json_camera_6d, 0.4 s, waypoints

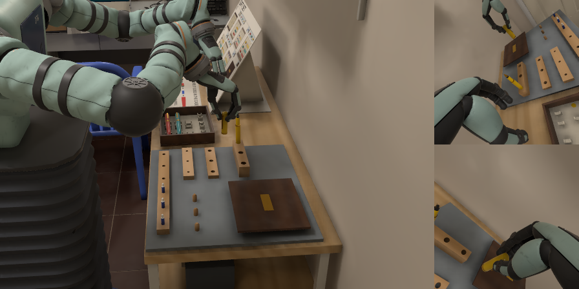R 15 -65 1105, 4 88 48, 100 -1 -6, 5, tips 13 31 105, 20 49 105, 5 48 105. L -15 -178 1342, 1 87 49, -58 -40 71, 44, tips 13 -10 105, 20 -67 106, 5 -67 105. Base. Camera 661, 0 -88 -48
{"right": {"position": [0.015, -0.065, 1.105], "rotation": [0.048, -0.483, 0.874, 0.998, -0.010, -0.060], "gripper": 0.005, "thumb": [0.013, 0.031, 0.105], "index": [0.020, 0.049, 0.105], "middle": [0.005, 0.048, 0.105]}, "left": {"position": [-0.015, -0.178, 1.342], "rotation": [-0.817, 0.287, -0.499, -0.576, -0.398, 0.714], "gripper": 0.044, "thumb": [0.013, -0.010, 0.105], "index": [0.020, -0.067, 0.106], "middle": [0.005, -0.067, 0.105]}, "base": [0.000, 0.000, 0.000]}

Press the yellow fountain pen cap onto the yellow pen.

{"right": {"position": [0.046, -0.131, 1.193], "rotation": [0.369, -0.451, 0.813, 0.928, 0.141, -0.344], "gripper": 0.000, "thumb": [0.014, 0.044, 0.100], "index": [0.018, 0.042, 0.103], "middle": [0.004, 0.041, 0.102]}, "left": {"position": [-0.015, -0.178, 1.343], "rotation": [-0.818, 0.286, -0.500, -0.576, -0.397, 0.715], "gripper": 0.044, "thumb": [0.013, -0.011, 0.105], "index": [0.020, -0.068, 0.106], "middle": [0.005, -0.067, 0.105]}, "base": [0.000, 0.000, 0.000]}
